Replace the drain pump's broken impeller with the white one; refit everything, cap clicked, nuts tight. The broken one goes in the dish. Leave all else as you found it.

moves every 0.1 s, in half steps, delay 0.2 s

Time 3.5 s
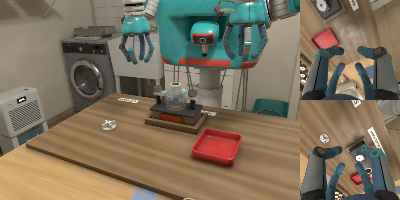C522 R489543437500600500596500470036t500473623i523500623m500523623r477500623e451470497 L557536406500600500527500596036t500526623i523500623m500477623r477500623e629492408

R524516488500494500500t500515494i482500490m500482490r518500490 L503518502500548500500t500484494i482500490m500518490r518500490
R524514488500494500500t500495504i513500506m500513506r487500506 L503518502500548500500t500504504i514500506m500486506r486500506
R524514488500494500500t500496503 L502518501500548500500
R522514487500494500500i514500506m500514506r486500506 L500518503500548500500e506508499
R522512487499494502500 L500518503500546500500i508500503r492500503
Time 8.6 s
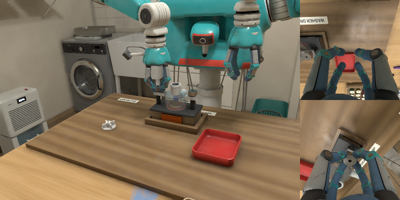C522 R502563430500600500554500584018t500484622i516500622m500515622r485500622e456489483 L557548406500600501597500526031t500522623i522500623m500478623r478500623e630500407

R502496501502386501500
R502496501500388500500
R502496501500390500500
R502496501500388500500
R502496501502386501500
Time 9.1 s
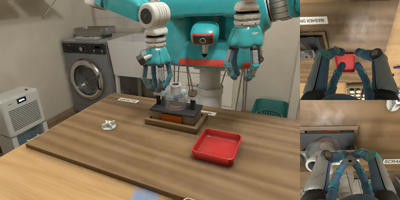C522 R502563430500600500454500589018t500484622i516500622m500515622r484500622e455493483 L557548406500600501597500526031t500522623i522500623m500478623r478500623e630500407

R502496501502388501500
R502496501500388500500
R502496501500388500500
R502496501502388501500e500502500
R502496501502388501500
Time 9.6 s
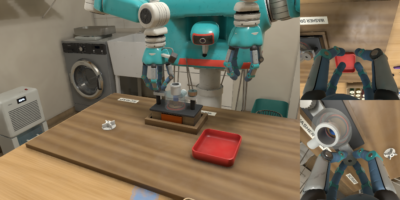C522 R502563430500600500400500503018t500484622i516500622m500515622r484500622e453497483 L557548406500600501597500526031t500522623i522500623m500478623r478500623e630500407

R502496501502388501500
R502496501500388500500
R502496501500388500500
R502496501502388501500
R502496501502388501500
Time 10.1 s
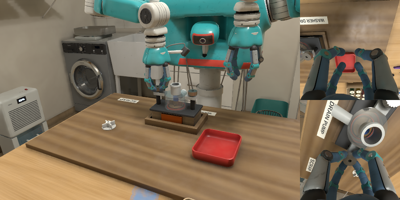C522 R502563430500600500447500415018t500484622i516500622m500515622r484500622e453499483 L557548406500600501597500526031t500522623i522500623m500478623r478500623e630500406

R502496501500388500500
R500496503500392500500
R500496503502412501500
R502496501502436501500
R502496501500466500500
